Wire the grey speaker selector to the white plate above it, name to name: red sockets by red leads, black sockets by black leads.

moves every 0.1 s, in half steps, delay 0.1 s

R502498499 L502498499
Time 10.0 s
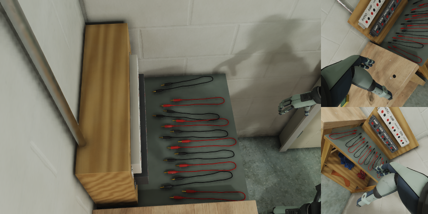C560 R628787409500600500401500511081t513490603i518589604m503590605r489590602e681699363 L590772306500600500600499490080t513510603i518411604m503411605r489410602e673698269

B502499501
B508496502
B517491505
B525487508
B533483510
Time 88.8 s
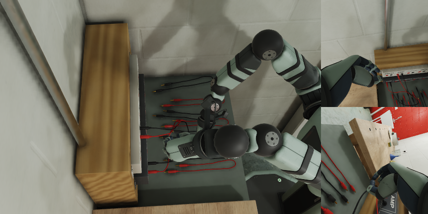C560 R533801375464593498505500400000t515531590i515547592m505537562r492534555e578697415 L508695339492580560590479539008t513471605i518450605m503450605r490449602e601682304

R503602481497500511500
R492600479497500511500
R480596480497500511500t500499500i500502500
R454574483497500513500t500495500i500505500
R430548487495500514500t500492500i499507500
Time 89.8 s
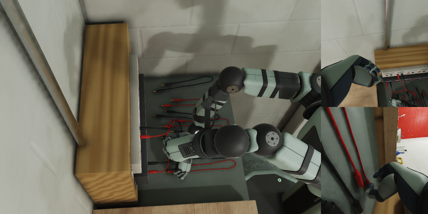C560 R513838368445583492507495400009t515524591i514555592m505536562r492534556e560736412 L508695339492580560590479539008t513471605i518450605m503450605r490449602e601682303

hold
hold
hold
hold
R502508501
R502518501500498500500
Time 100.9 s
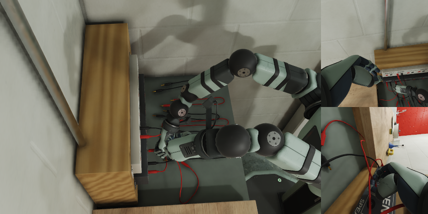C560 R494806377445584498504500400000t515532589i516544591m505537555r492534550e565718416 L509695339492580560590479539008t513471605i518450605m503450605r490449602e601682303

Rt503523485i505479483m500501498
Rr500501499
R484494500r500501499
Rt503522485
hold
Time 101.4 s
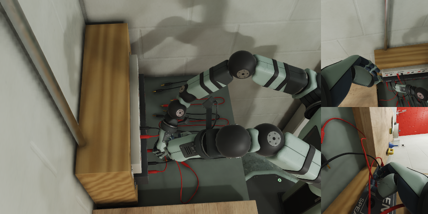C560 R493806377445584498505500400000t516532589i516543590m505538553r492535548e565719416 L509695339492580560590479539008t513471605i518450605m503450605r490449602e601682304

hold
hold
R492496500t503522486i505480485
R500498500t502516491i503486490m500500502r500500502
R500498500t500502498i500500498m500500505r500499504
R500498500t499492501i498510501m500499508r500499504
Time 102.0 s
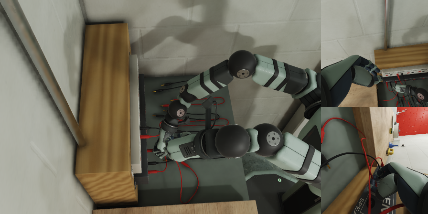C560 R493806377444583498504500400000t515532589i516544591m505538553r492536547e565719416 L508695339492580560590479539008t513471605i518450605m503450605r490449602e601683304

R502494499t499491502i498512501r500499505e500502508
R506490498t499490503i498512502m500500504r500499505
R519482501t499496501i499505500
R536476503499500498500t500502500i500498500m500500502
R560484507500506494500t500505500i500495500
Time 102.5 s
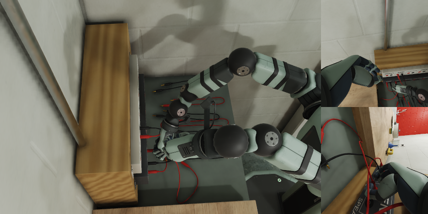C560 R494805377444583498504500400012t514522591i514557592m506537561r492534555e566716417 L508695339492580560590479539008t513471605i518450605m503450605r490449602e601682303

R580496512501512487500
R594502512499514482500t500503500i500495500
R599506515499516480500i501495500
R599514515499518480500i501495500
R593522515497518480500t500502500
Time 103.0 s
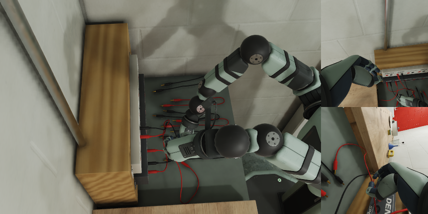C560 R516804381455589503493500400003t514528591i515550592m506537563r492534555e574703419 L508695339492579560590479539008t513471605i518450605m503450605r490449602e601682303

R571538512497522490500t500503500
R546552510500528500500t500499500
R523560508501532504500t501504497i501495497m500500499r500500499
R509562504500534508500t500501500i499500500r500500501
R502564501500534508500t500503499i500498499r500499500
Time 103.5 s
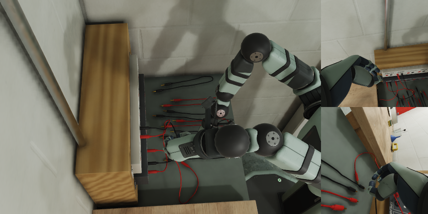C560 R533815384463592511469499405000t515530590i516546591m506537563r492534555e573705420 L508695339492580560590479539008t513471605i518450605m503450605r490449602e601682303

R498564501503534510500t500504499i500498499m500500499r500500499
R492564494503530512500t500501499i500500499r500500499
R485560483503524512500t500495501i499507501m499500500
R475544467506514513500t500491501i499511501m500500501r500500501
R468526459506506515500t500492501i499509501m500500501e486544462
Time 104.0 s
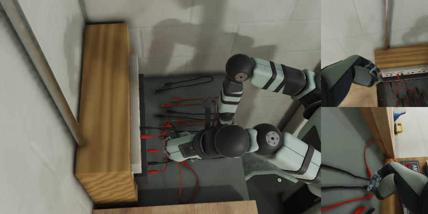C560 R531833384459588524444496418000t515532589i516546590m505537561r492534555e563722412 L508695339492580560590479539008t513471605i518450605m503450605r490449602e601682303

R471514462506502513500
R480506472505500509500
R490502484
R499500496501500502500
hold
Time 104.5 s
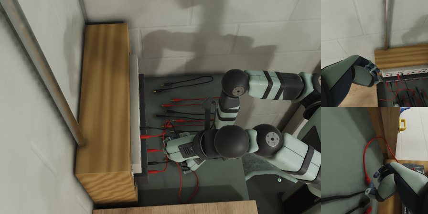C560 R524838375452583529442494419009t515524590i515555591m505537562r492534556e561730405 L508695339492579560590479539008t513471605i518450605m503450605r490449602e601682303

hold
hold
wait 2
R501498502
hold
hold
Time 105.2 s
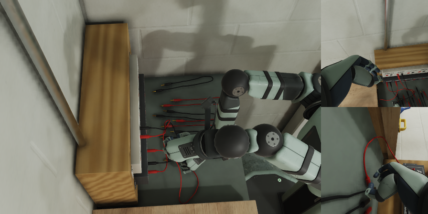C560 R524838376452583529442494419009t515524590i515555591m505537562r492534556e561730405 L508695339492579560590479539008t513471605i518450605m503450605r490449602e601682303

hold
R500508500500498500500
R500516500502496499500
R500518500
R502516499t500502500i500499500
R502510501t500505500i500495500
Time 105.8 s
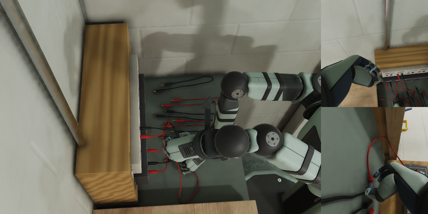C560 R523841376451583529443495418009t515524590i515555591m505537562r492534556e560732404 L508695339492580560590479539008t513471605i518450605m503450605r490449602e601682303

R502506501
Ri501495500
Ri501495501
hold
Rt501498500i500499499
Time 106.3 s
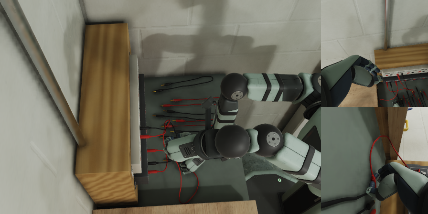C560 R523842376451582528443494418003t514528590i515551592m505537562r492534556e560733404 L508695339492579560590479539008t513471605i518450605m503450605r490449602e601682303

Rt501502498i500496497m500500499r500500498
Rt501506496i501493495m500500497
Rt502507497r500500497
Rt502508497i502492497m500500497
R504500501t502509496i502490496m500500497r500500498
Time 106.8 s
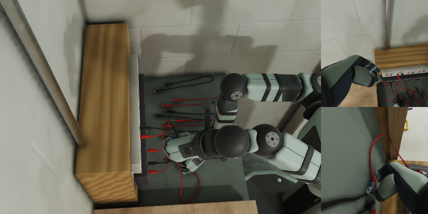C560 R523842376451582528443494418002t514528589i515549590m505537560r492534553e560733404 L508695339492580560590479539008t513471605i518450605m503450605r490449602e601682303

R507484502t502511495i502489495r500500498
R515466509499500498500i501489494m500500497r500500498
R529452523496500493500t501509496i500491496r500500498
R548444539494498487500t502505498i499495498m500500498r500500498
R552436546493496483500m500500498r500501498e528426557
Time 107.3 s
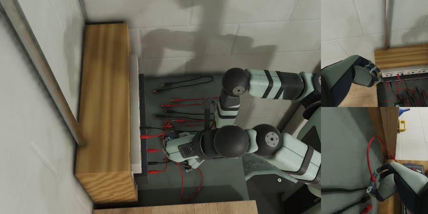C560 R526836378454584527443495418001t514529589i517548591m505537556r492534550e562726406 L508695339492579560590479539008t513471605i518450605m503450605r490449602e601682303

R545430544493492481500t502506498i501494497r500501498e537424569
R530426535496482485500t501508497i501493496m500501498
R517426524497470488500t501509496i501491495r500501499
R508424516498466492500t501508496i501493496
R504422514498466494500t501509495i502492495r500501499
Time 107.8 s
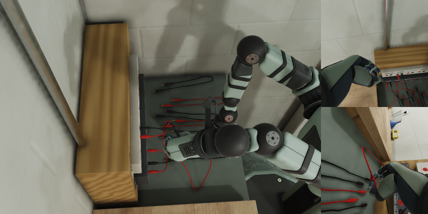C560 R536817388463591517455499411002t515528590i515548592m505538553r492535548e573706422 L508695339492580560590479539008t513471605i518450605m503450605r490449602e601682303

R499424513500466492500t501508496i502493496
R495422514500466492500t500506497i501495497
R491418519500470494500
R483414523501474496500
R476410527501478498500t501505498
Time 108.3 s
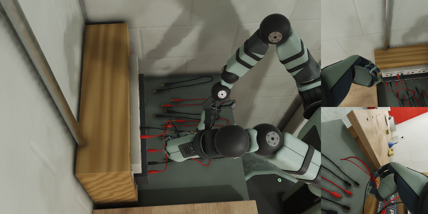C560 R535795393466594505485500401002t514529590i516549591m505538553r492536547e588691429 L508695339492580560590479539008t513471605i518450605m503450605r490449602e601682303

R469410531500480500500
R460416536500480500500
R451426540500482500500
R440446545500488508500
R428468550499492519500t501506497i501494497
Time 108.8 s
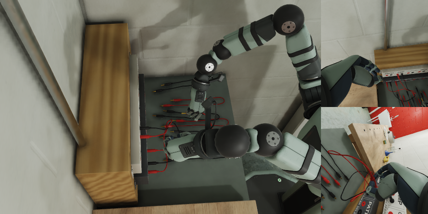C560 R525772402466594499504500400002t515528590i515549591m505538553r492536547e595688434 L508695339492580560590479539008t513471605i518450605m503450605r490449602e601682303

R423488554498496523500
R419500555498498523500
R420508548499498521500t500508496i501493496
R425512538499498519500t500506497i501494497
R436518523t501508496i502493496
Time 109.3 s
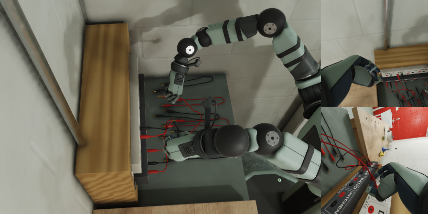C560 R502769417449586495509500400002t515529590i515548591m505538553r492536547e586700441 L508695340492580560590479539008t513471605i518450605m503450605r490449602e601682303

R447524510t501509496i502491496
R461522502501500502500t501510495i502490495
R477516498t501509496i501491495
R491508496t501505498i499495497
hold
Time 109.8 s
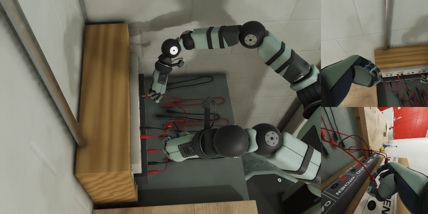C560 R488775420445583495510500400001t514529590i517548592m505538553r492536547e576714442 L508695339492580560590479539008t513471605i518450605m503450605r490449602e601682303

hold
hold
hold
hold
R503498495
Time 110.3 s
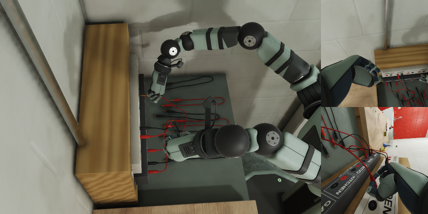C560 R488775420445583495510500400002t514529590i515548592m505538553r492536547e576715442 L508695339492580560590479539008t513471605i518450605m503450605r490449602e601682303

hold
R505496495
hold
hold
hold
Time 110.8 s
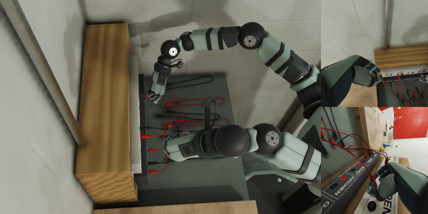C560 R488775420445583495510500400002t514529590i515548592m505538553r492536547e576715442 L508695339492580560590479539008t513471605i518450605m503450605r490449602e601682303

hold
R502500499
R500502500
R498502499
R493498498
R493498496
R495498497
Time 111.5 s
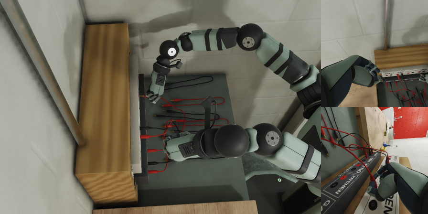C560 R486775420445583495510500400002t514529590i515548592m505538553r492536547e575717442 L508695339492580560590479539008t513471605i518450605m503450605r490449602e601682303

hold
hold
R503498497
hold
R501494498
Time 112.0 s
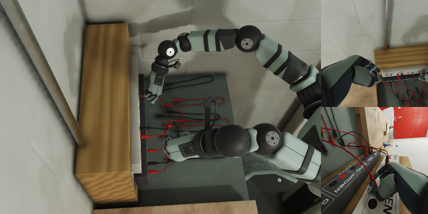C560 R485775420445583495510500400002t514529590i515548592m505538553r492536547e574718441 L508695339492580560590479539008t513471605i518450605m503450605r490449602e601682303

R499488496
R495486495
R491490496t500507497i501493497
R489494497t500508496i502492496
R489498497t500510495i502491495
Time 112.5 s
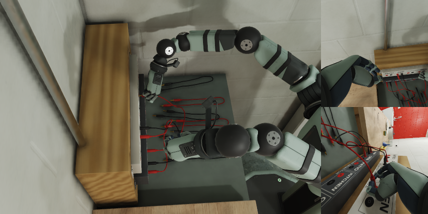C560 R484773420445583495510500400002t515528590i515549592m505538553r492536547e573719441 L508695339492580560590479539008t513471605i518450605m503450605r490449602e601682303

R495498495t500511494i502489493
Rt500512494i502488493
R501498496t499507497i500493496
Rt500501500i499499500
Rt500499500i501501500
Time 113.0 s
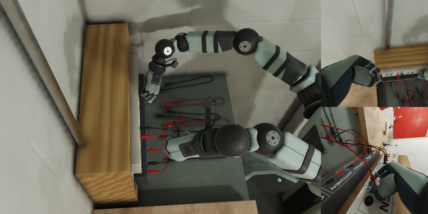C560 R483774420445583495510500400002t516528590i516548591m505538553r492536547e572720441 L508695339492580560590479539008t513471605i518450605m503450605r490449602e601682303

hold
Rt499499500i500501500
Rt500499500i500502500
Rt500495500i500505500
Rt500494500
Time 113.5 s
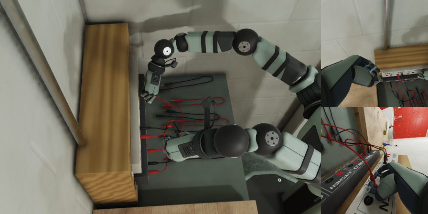C560 R482774419445583495510500400006t516526590i516552592m505538553r492536547e572721440 L508695339492580560590479539008t513471605i518450605m503450605r490449602e601682303

Rt499497500i499504500m500499502r500499502
Rt499500500m500500505r500499504
Ri499501500m500500505r500498505
Rm500500505r500499505
R510498497m500500504r500499504
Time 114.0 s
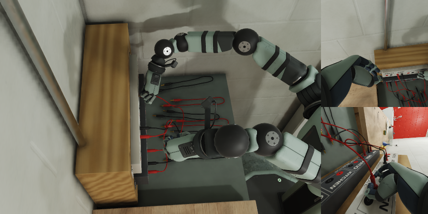C560 R482774419445583495510500400011t515523590i515555592m505537557r492534551e572720440 L508695339492580560590479539008t513471605i518450605m503450605r490449602e601682303

R516498498m500499504r500500503
R522496498t499501500r500500502
R529496501t500503499i500496498
R525496500t500501500i500499500
R514498498t500502499i500498499
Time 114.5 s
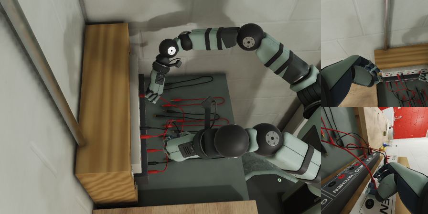C560 R487773420444583495510500400007t515525590i515554591m505536562r492534555e575716442 L508695339492580560590479539008t513471605i518450605m503450605r490449602e601682303

Rt500507498i501494498m500500498r500500498
Rt500499500i500500501m500500501r500500501
Rt500498501r500500501
R503498497t500499502i500500502
R503500495t500503501i500495500
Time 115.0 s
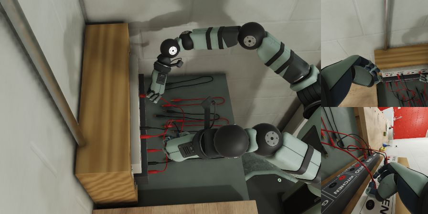C560 R487774420445583495510500400006t515526590i515553592m506536563r492534556e576714442 L508695339492580560590479539008t513471605i518450605m503450605r490449602e601682303

R502500493
Rt500504500i501495500
R503498497t500503500i501495500
Rt500503500i501495500
Rt500503498i500496498m500500499
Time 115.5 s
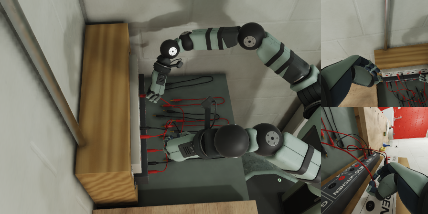C560 R487774419445583495510500400000t515530591i516546592m506536563r492534556e576715441 L508695339492580560590479539008t513471605i518450605m503450605r490449602e601682303

Rt501513492i502487491m500500498r500500498
Rt503522485i505480483m500500497
Rt504524483i506478481m500500497r500500497
Rt503521486i504482485m500500497
Rt502516490i503485489m500500497r500500498
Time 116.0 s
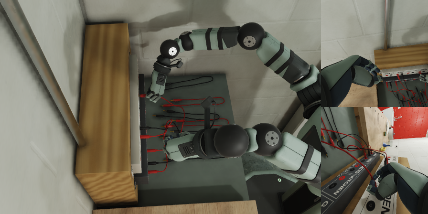C560 R487774420445583495510500400000t515532590i516543591m506536559r492534553e576715442 L508695339492580560590479539008t513471605i518450605m503450605r490449602e601682303

R501496498t501512494i502489493r500500498
R499496496t501511494m500500497r500500498
R495494497t501513493i502488492r500500498
R488494495t502515491i503486490m500500497r500500498
R482496494t502517489i503484488r500500498
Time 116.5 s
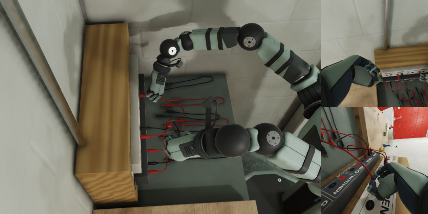C560 R487773420445583495510500400000t515531590i516544591m506536555r492534550e575715441 L508695339492580560590479539008t513471605i518450605m503450605r490449602e601682303

R478498494t502519488i504482487m500501498r500501498
R476498494t503521486i505481485
Rt503523485i505479483m500501499r500501499
Rr500501499
hold
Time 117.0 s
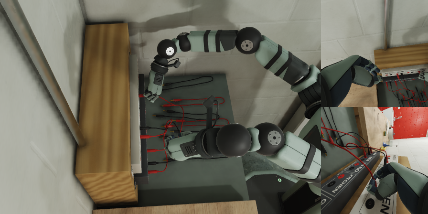C560 R485774419445584495510500401000t516532589i516544591m506537553r492535548e573719441 L509695340492580560590480539008t513471605i518450605m503450605r490449602e601682303

Rr500501499
hold
hold
hold
hold
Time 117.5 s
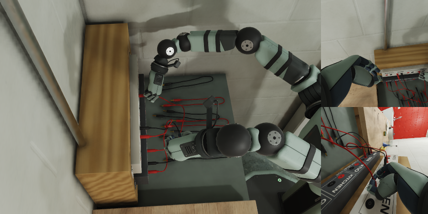C560 R485774419445584495510500401000t516532589i516543591m506538553r492536547e573720441 L509695340492580560590480539008t513471605i518450605m503450605r490449602e601682303

hold
hold
hold
hold
R493496496t503522486i505480484
R499498496t501514492i503488491m500500503r500499503
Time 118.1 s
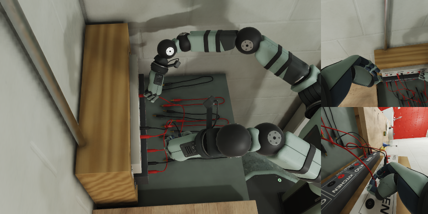C560 R485774419445584495510500401000t516532589i516543591m506538553r492536547e573720441 L509695340492580560590480539008t513471605i518450605m503450605r490449602e601682303

R501498496t499500500i500503499m500498506r500499505
R501496498t499492502i499511501m500499506r500498508
R503492497t498491502i498512501
R507490496t498491502i498511501m500501505
R521482494t499496500i499504500
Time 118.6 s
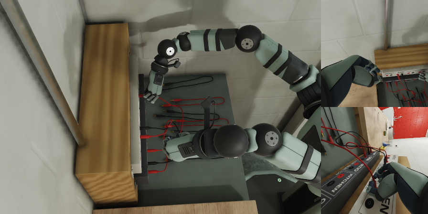C560 R485773419444583495510500400006t515526590i515552591m506536559r492534554e574717441 L508695339492580560590479539008t513471605i518450605m503450605r490449602e601682303

R535476493499500498500t500502500i500498500
R559480487500500492500t501505500i501495500
R579490479502500485500
R592496473503502481500t500503500i500495500e545438492
R596502470503502479500i500495500
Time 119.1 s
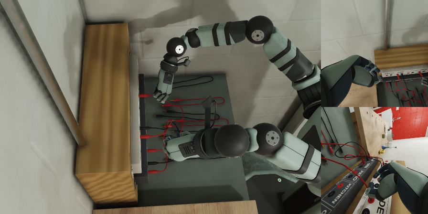C560 R497770417449586495510500400006t515526591i515553591m506537563r492534555e582705441 L508695340492580560590479539008t513471605i518450605m503450605r490449602e601682303

R595514468503502479500t500501500
R590528466503502481500t500502500i500497500
R574550460501500487500t500503500
R561568457t500501500i500500501
R550578456t501505497i501494497m500500499r500500499
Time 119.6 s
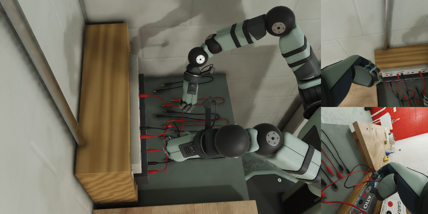C560 R521776408464593497508500400001t515529591i515548592m506537563r492534555e591692436 L508695339492580560590479539008t513471605i518450605m503450605r490449602e601682303

R542582456t500501500i500499500m499500500r500500501
R534586456499500502500t500502499i500498499r500500501
R526588456t500500501i500503501
R518590458498500507500i500502501
R510592458498500509500
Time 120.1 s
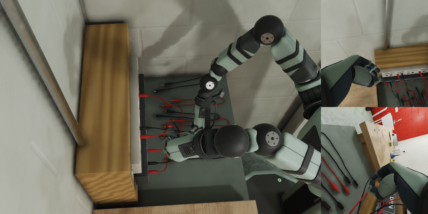C560 R532800396464593497508500400000t515532590i516546591m505537563r492534556e582698431 L508695339492580560590479539008t513471605i518450605m503450605r490449602e601682303

R506592459498502509500
R502592460496502509500t500498500i500502500
R492588461496500509500t500495500i499506500
R476582463497500511500t500492500i499508500
R451562472497500513500
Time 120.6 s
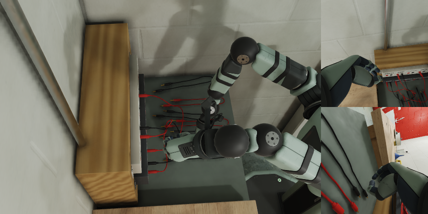C560 R532826385457590495507498400001t515530590i516549592m505537563r492534556e567719427 L508695339492580560590479539008t513471605i518450605m503450605r490449602e601682303

R431538481495500514500i499503500
R429520488495500514500e489552499
R439510496497500511500
R452504498498500509500
R467500499500500506500
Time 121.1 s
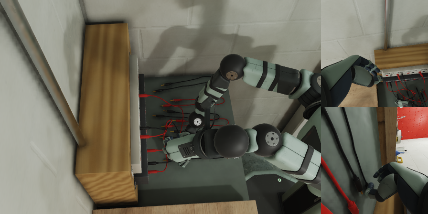C560 R514837381446584492508495400010t515524590i514555592m505537563r492534556e562736425 L508695339492580560590479539008t513471605i518450605m503450605r490449602e601682303

R485498498499500504500
R497498497
hold
hold
hold
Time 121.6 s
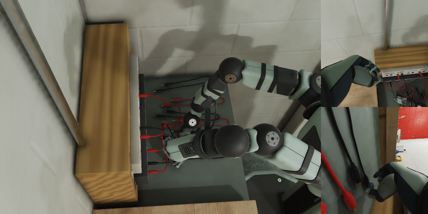C560 R509837380444582491508495400010t515524590i514555592m505537563r492534556e562739424 L508695339492580560590479539008t513471605i518450605m503450605r490449602e601682303

hold
R502498501
hold
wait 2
R502508501
R502518501501500498500
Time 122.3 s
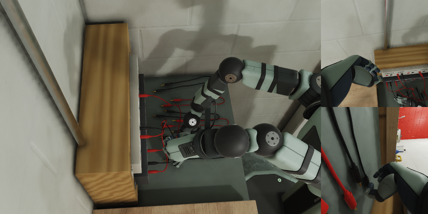C560 R509838381444582491508495400010t515524590i514555592m505537563r492534556e562739424 L508695339492580560590479539008t513471605i518450605m503450605r490449602e601682303

R502520501
R502516499t499502500i500498500
R502510499t500505500i501495500
R504504499i501495500
Ri501495500
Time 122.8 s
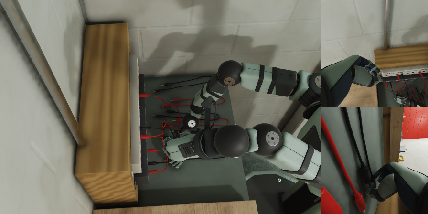C560 R509842381445583491508495400006t514526590i515553592m505537562r492534556e561743424 L508695339492580560590479539008t513471605i518450605m503450605r490449602e601682303

Ri500495500
R502504499i500495500
Rt500498500i500498499
Rt501503498i501495497m500500498r500500498
Rt501507496i501492495m501500497
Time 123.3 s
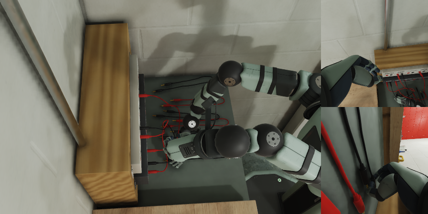C560 R509842380445583491508495400003t514527590i515549592m505537562r492534556e561743424 L508695339492579560590479539008t513471605i518450605m503450605r490449602e601682303

Rr500500497
Rt502509497i502491496m500500497
R504500501t502510496i502490495r500500498
R511484501t502512495i503488494m500500497r500500498
R522468498499502498500t502512494i502488493r500500498
R548460493502510493500t501509496i502491496m500500497r500500498
